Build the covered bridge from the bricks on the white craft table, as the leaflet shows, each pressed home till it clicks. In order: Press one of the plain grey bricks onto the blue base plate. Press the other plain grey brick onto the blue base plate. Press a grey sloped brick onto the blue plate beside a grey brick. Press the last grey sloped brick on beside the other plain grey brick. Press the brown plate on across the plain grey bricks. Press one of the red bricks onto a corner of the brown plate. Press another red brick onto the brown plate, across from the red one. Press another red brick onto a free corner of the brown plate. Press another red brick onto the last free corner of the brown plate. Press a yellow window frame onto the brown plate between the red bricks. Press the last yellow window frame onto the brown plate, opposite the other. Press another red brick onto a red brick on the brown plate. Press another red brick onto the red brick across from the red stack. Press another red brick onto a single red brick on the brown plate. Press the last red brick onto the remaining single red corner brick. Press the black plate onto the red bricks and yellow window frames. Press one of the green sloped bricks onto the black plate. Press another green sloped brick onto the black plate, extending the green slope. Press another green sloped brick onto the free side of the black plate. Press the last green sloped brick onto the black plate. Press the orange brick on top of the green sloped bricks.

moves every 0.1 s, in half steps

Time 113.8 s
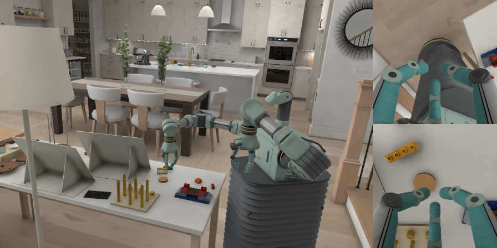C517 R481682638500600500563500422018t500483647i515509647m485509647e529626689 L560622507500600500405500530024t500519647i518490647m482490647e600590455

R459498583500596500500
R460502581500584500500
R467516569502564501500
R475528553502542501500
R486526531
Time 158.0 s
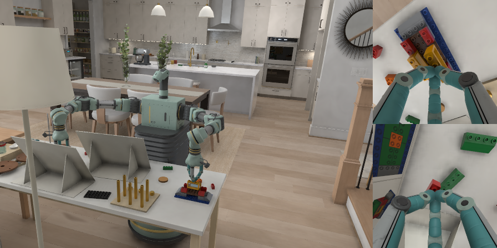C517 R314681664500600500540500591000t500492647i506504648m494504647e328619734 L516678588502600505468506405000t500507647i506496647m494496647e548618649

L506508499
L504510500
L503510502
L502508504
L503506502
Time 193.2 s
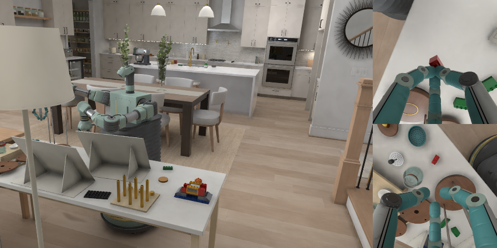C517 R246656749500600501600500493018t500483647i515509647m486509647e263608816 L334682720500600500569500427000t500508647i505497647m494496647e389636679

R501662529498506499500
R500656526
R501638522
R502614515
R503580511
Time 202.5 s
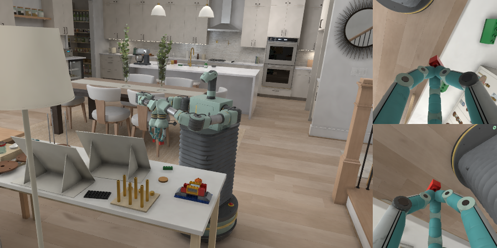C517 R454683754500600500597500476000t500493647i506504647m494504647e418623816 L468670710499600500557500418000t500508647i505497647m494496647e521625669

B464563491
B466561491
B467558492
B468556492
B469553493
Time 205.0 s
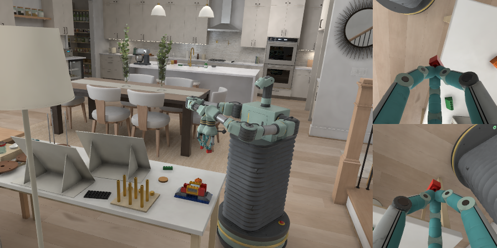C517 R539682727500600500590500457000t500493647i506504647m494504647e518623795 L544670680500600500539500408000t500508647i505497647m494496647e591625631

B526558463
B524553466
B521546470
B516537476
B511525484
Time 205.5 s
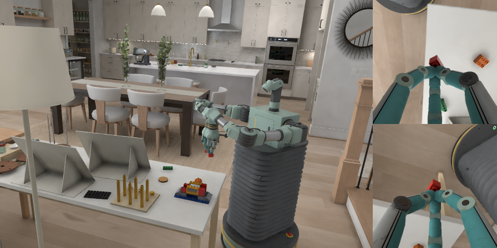C517 R546683712500600500585500448000t500493647i506504647m494504647e533623782 L546670665500600500529500404000t500508647i505497647m494496647e586625611

B505513492
B502508495
B502514491
B504527483
B506541475
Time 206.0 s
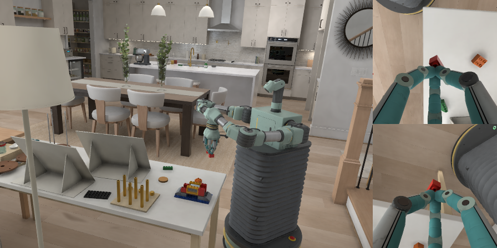C517 R549683709500600499583499444000t500493647i506504647m494504647e539623778 L547670663500600499525499403000t500508647i505497647m494496647e586625605

B508552470
R505494491 B510560465
B512564462
B512565460
B511563462
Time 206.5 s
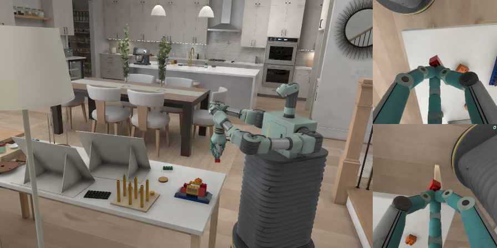C517 R561682692500600500576500435000t500493647i506504647m494504647e560623762 L554670646500600500513500401000t500508647i505497647m494496647e585625585

B510558465
B508549470
B506539476
B504526484
B502513492
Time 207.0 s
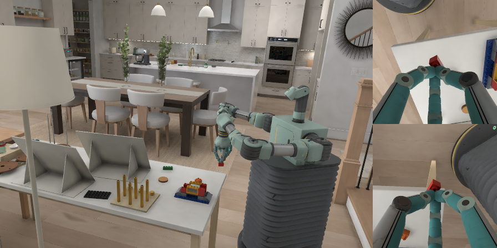C517 R570682678500600500569500428000t500493647i506504647m494504647e576623749 L558670633500600500503500400000t500508647i505497647m494496647e582625570

B504506496
B509508493
B518516486
B526525480
B534532474
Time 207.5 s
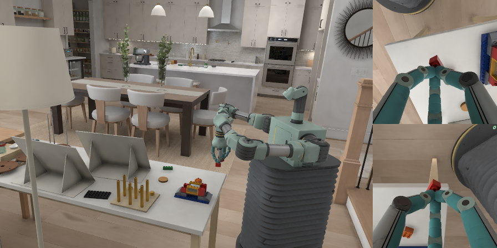C517 R566683674500600500566500425000t500493647i506504647m494504647e575623743 L552670629500600500499500400000t500508647i505497647m494496647e575625564

B540538469
B545542465
B548545463
B551546461
B552547460
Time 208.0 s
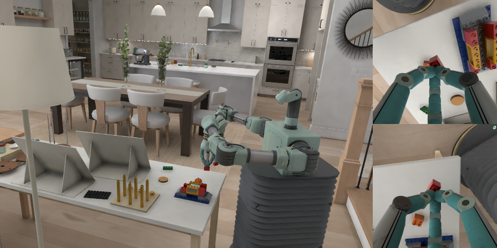C517 R553682658500600500555500417000t500493647i506504647m494504647e572623727 L534670616500600500486500401000t500508647i505497647m494496647e550625550

B551546461
B548544463
B544541466
B539537470
B533531475
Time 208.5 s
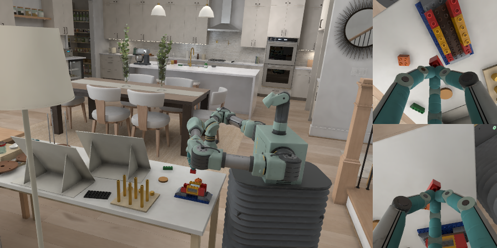C517 R540682646500600500545500410000t500493647i506504647m494504647e568623712 L515670606500600500473500404000t500508647i505497647m494496647e522625539

B525524480
B517516486
B509508493
hold
hold
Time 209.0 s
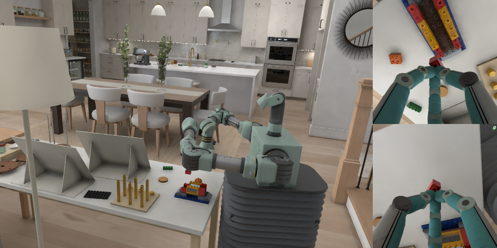C517 R536682643500600500541500409000t500493647i506504647m494504647e565623707 L509670604500600500470500405000t500508647i505497647m494496647e512625536

hold
hold
hold
hold
hold
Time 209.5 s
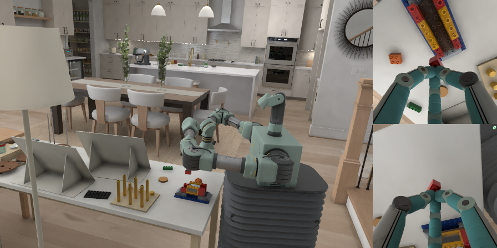C517 R536682643500600500541500409000t500493647i506504647m494504647e565623707 L509670604500600500470500405000t500508647i505497647m494496647e512625536

hold
L501516498
L498536496500502500500
L496546495
L496542495
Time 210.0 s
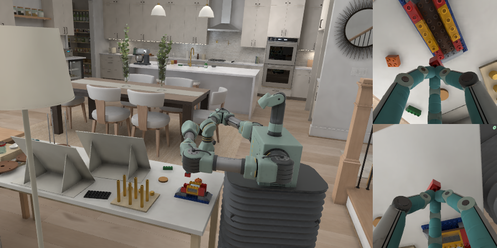C517 R536682643500600500541500409000t500493647i506504647m494504647e565623707 L509674604500600500470500405000t500508647i505497647m494496647e512628535

L499528497
L501518498
hold
hold
hold
hold
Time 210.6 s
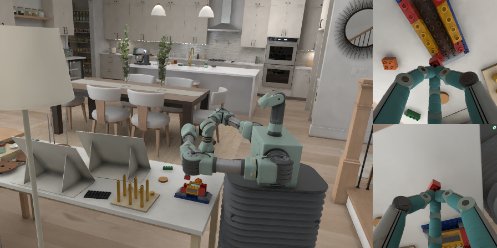C517 R536682643500600500541500409000t500493647i506504647m494504647e565623707 L509679604500600500469500405000t500508647i505497647m494496647e512631535

L499504494
L497512493
L495522492
L498526496
L500524496
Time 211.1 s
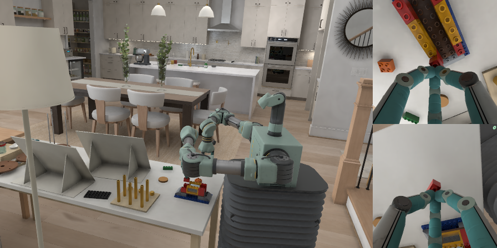C517 R536682643500600500541500409000t500493647i506504647m494504647e565623707 L508682604500600500469500405000t500508647i505497647m494496647e512633534

L504520498
L504516498
L506512499
hold
hold
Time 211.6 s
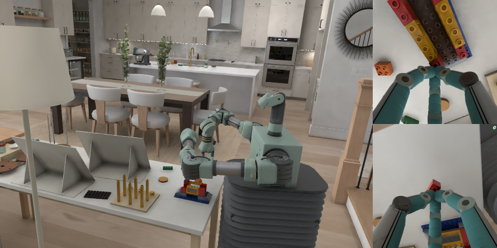C517 R536682643500600500541500409000t500493647i506504647m494504647e565623707 L508685604500600500469500405000t500508647i505497647m494496647e512635534

hold
hold
hold
L501506498
L501512498
L502516497
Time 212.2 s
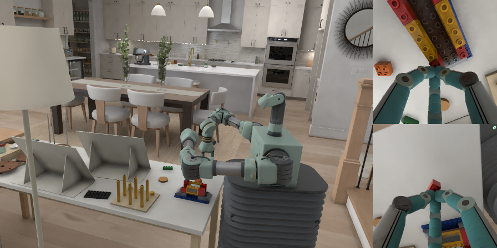C517 R536682643500600500541500409000t500493647i506504647m494504647e565623707 L508685604500600500469500405000t500508647i505496647m494496647e512635534

L502516497
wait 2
L503508499
L503506499
L503502499
L501500498
hold
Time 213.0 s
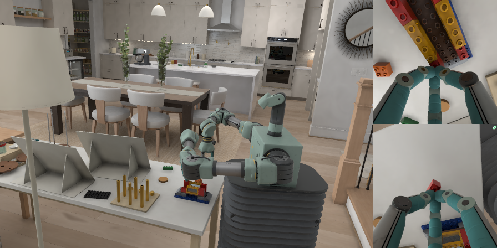C517 R536683643500600500541500409000t500493647i506504647m494504647e565623707 L508686604500600500469500405000t500508647i505497647m494496647e512636534

hold
L504498498
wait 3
L501498498t500490495i487508492m513508492
Lt500494496i492505494m508505494
L501496498t500503499i502499498m499500498
R498496492500502500500 L502492497t500509499i509496499m492496499
R482488468500508500500 L504470486t500509500i509495500
R463476435500520500500 L508446467m494496501
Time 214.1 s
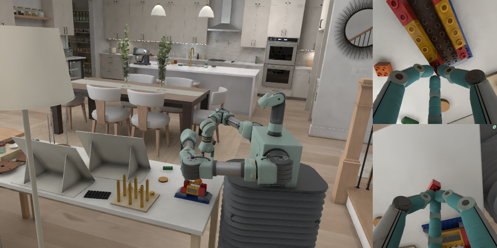C517 R535682642500600500540500409000t500493647i506504647m494504647e564622706 L509685603500600500469500405011t500515646i511494646m488494646e512635534

R441466398500534500500 L514420431
R426460372500548500500 L522406396
R419460356500560500500 L528398367
R416464350500568500500 L534398352
R414472349500570500500 L538398347
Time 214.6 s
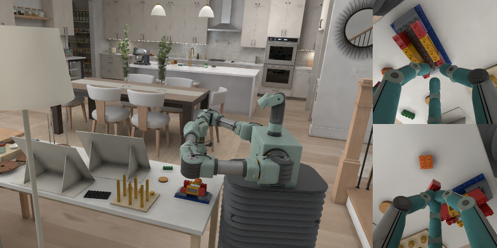C517 R521676620500600500511500401000t500493647i506504647m494504647e540621687 L512669585500600500469500405017t500517646i515491647m486492647e510625516

R414482349500570500500 L539398345e519444359
R418492358500560500500 L538400343e530444356
R429502372499548502500 L536400342e541442356
R446516404499532502500 L536400342e553440356
R466526437499520502500 L538400343
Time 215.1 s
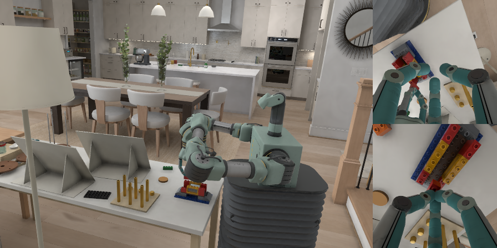C517 R506675594501600500473500404000t500493647i506504647m494504647e523622661 L519650555500600501469500405017t500517646i515491647m486492647e516613489

R482526468 L537400344
R494518487 L539400345
L538400347
L537404349e629426370
L534414364
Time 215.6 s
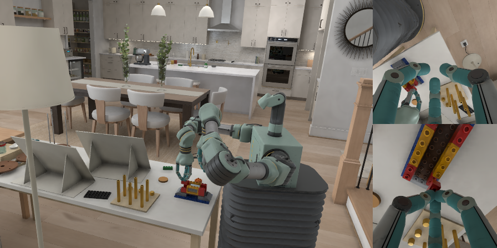C517 R504678589500600500469500405000t500493647i506504647m494504647e521625657 L525631525500600500469500405017t500517646i515491647m486492647e534600462

L530428382
L522452422
hold
hold
hold
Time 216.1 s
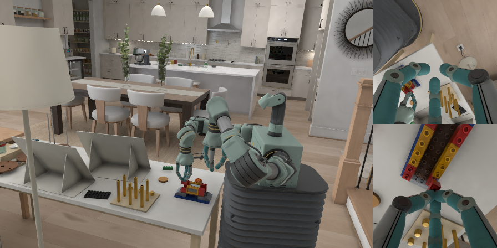C517 R504678589500600500469500405000t500493647i506504647m494504647e522625657 L529622509500600500469501405017t500517646i515491647m486492647e550594450

L502496501500500500500
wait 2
L503498502
hold
R502498504
hold
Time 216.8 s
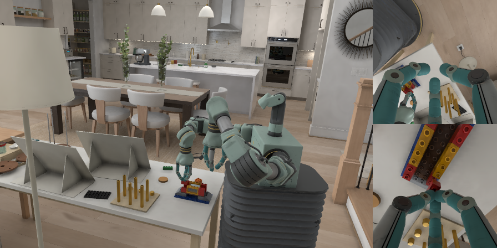C517 R504678589500600500469500405000t500493647i506504647m494504647e522625657 L529622509500600501469501405017t500517646i515491647m486492647e550594450

hold
hold
hold
R501506506500502500500
R500514507500504500500
R500522507
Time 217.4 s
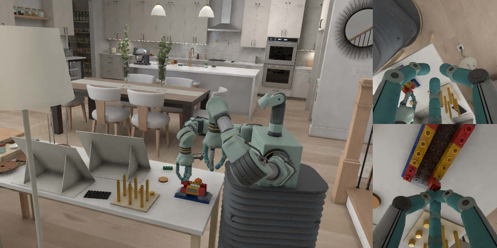C517 R504679590500600500468500405000t500493647i506504647m494504647e522625657 L529622509500600501469501405017t500517646i515491647m486492647e550594450

R501526506
R503524502
R504520500
R504514500
R504510500
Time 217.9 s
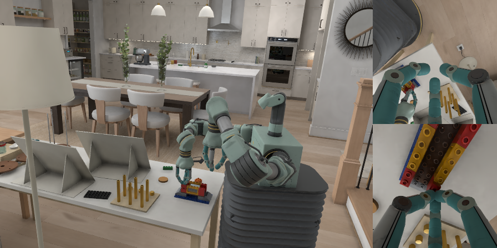C517 R504684590500600500467500406000t500493647i506504647m494504647e522629658 L529622509500600501469501405017t500517646i515491647m486492647e550594450

R503506499
hold
hold
R502500501
R502498501
hold
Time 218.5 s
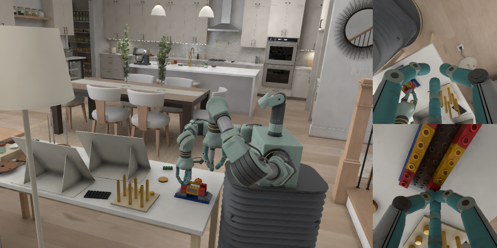C517 R504685590500600500467500406000t500493647i506504647m494504647e522629658 L529622509500600501469501405017t500517646i515491647m486492647e550594450

R503498499
hold
R503500499
R502506501
R502514501
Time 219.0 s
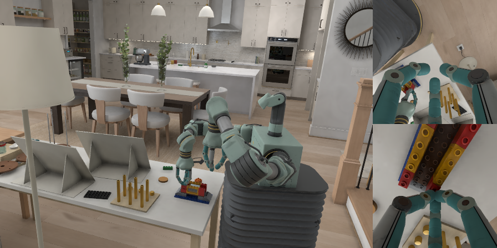C517 R504685590500600500467500406000t500493647i506504647m494504647e522629657 L529622509500600501469501405017t500517646i515491647m486492647e550594450

R502518501
R503518502
R503514502
hold
R502510501500500500500
R502506501
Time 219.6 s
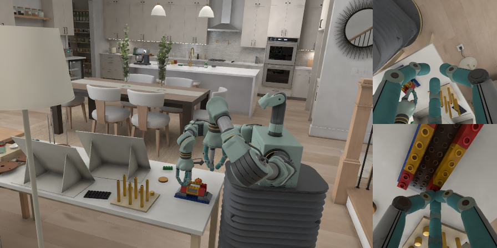C517 R504686590500600500467500406000t500493647i506504647m494505647e522630657 L529622509500600501469501405017t500517646i515491647m486492647e550594450

R502504501
R502500501
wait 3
R502498501t500508495i490493493m511493493 L479520485500498500500t500503500i502499500m497498500
Rt500501497i497498496m503497496 L453544466499496502500
R502496501t500493499i506503499m494502499 L425572447499494502500t500502500i502499500
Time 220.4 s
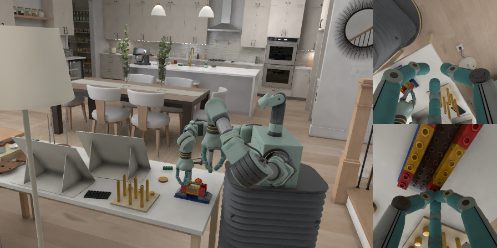C517 R504686590500600500467500406000t500492647i506504647m494504647e522630657 L526624507500600501470501405021t500519646i516491647m484490647e550596449

R503492502t500491500i509504500m491504500 L407588434499492502500
R506472509t500492501 L398598426499490502500
R512448519 L394604421497488501500
R524420541 L392604420497486501500
R540402565 L392606420499484502500
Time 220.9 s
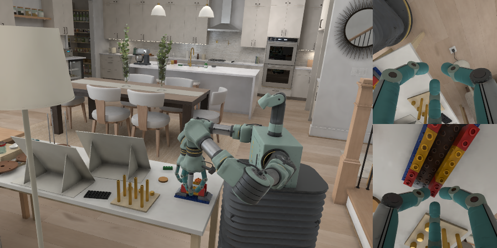C517 R505680592500600500467500406017t500483647i515508647m485508647e523626660 L507643493501600500476500403023t500520646i517490647m483490647e551607444

R554388585 L392606420499484502500
R561384599 L391606421499484502500
R564382603 L391604421499486502500
R564384605 L391604421499486502500
R566384606 L391604421499488502500
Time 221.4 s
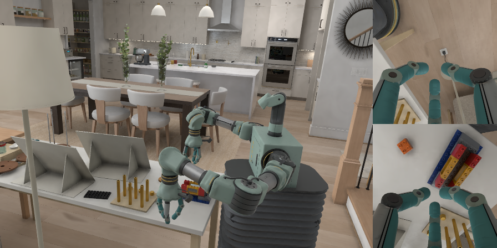C517 R516659609499600500467500406018t500483647i515508647m485508647e533612676 L485664478501600500486500401023t500520646i517490647m483490647e547617445

R567384605 L393602422499488502500
R569384606 L404592431498490503500
R569384606 L419578441498492503500
R566386606 L446552462
R565390604
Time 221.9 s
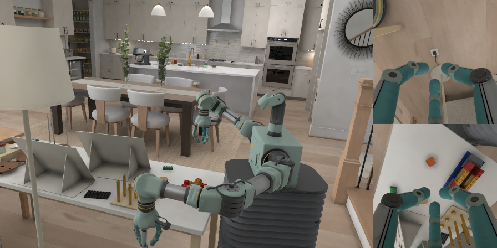C517 R528637630499600500467500406018t500483647i515508647m485508647e551599692 L468681464501600500493500400023t500520646i517490647m483490647e537624453

R560402593
R552418579 L497500501
R536446553
R520470529
hold
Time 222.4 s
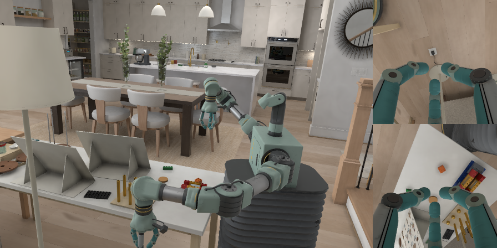C517 R537622644500600500467500406018t500483647i515508647m485508647e567593700 L466683463500600499493499400023t500520646i517490647m483490647e536625454

hold
hold
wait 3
L503496502
L502496504
hold
